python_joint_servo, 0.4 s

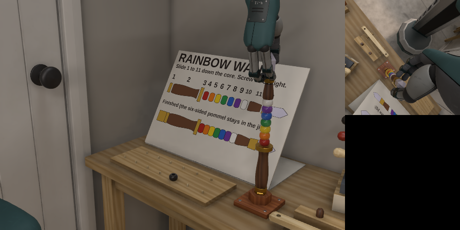R joints 25 33 73 74 170, 603 -266 302, 58 -15 -80, -77 21 -60, 27, tips 15 26 124, 23 66 125, 6 69 125. Torso joints 632. Camera -128 -325 434, 90 32 -31, 33 -94 0
arm.servo_j([0.441, 0.582, 1.269, 1.293, 2.960])
arm.gripper.move(0.027)
arm.move_thumb(0.015, 0.026, 0.124)
arm.move_index(0.023, 0.066, 0.125)
arm.move_middle(0.006, 0.069, 0.125)
torso.move(0.632)

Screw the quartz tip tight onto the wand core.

arm.servo_j([0.442, 0.581, 1.271, 1.290, 2.951])
arm.gripper.move(0.040)
arm.move_thumb(0.015, 0.020, 0.124)
arm.move_index(0.024, 0.074, 0.125)
arm.move_middle(0.007, 0.074, 0.125)
